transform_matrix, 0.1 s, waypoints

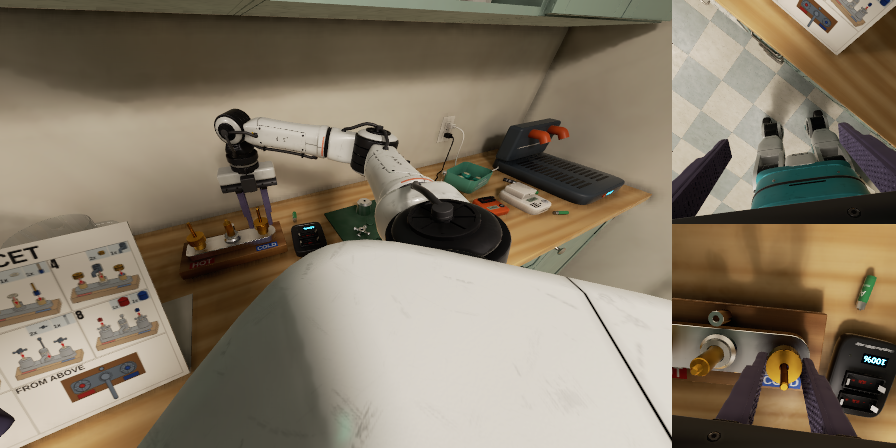R 462 -487 92, 0 0 -100, -79 -61 0, 40. L 304 29 324, 0 0 -100, 0 -100 0, 128. Base. Head -71 39. Camera 97 -81 494, 25 -73 -63, -95 -32 0
right matrix: 0.611 -0.792 -0.001 0.462 -0.792 -0.611 -0.002 -0.487 0.000 0.002 -1.000 0.092; gripper: 0.040
left matrix: 1.000 0.002 0.000 0.304 0.002 -1.000 -0.002 0.029 0.000 0.002 -1.000 0.324; gripper: 0.128
base: 0.000 0.000 0.000
head: -1.246 0.688

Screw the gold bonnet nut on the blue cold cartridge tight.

right matrix: 0.228 -0.974 -0.002 0.462 -0.974 -0.228 -0.001 -0.488 0.000 0.002 -1.000 0.092; gripper: 0.001
left matrix: 1.000 0.002 0.001 0.304 0.002 -1.000 -0.002 0.028 0.001 0.002 -1.000 0.324
head: -1.237 0.687
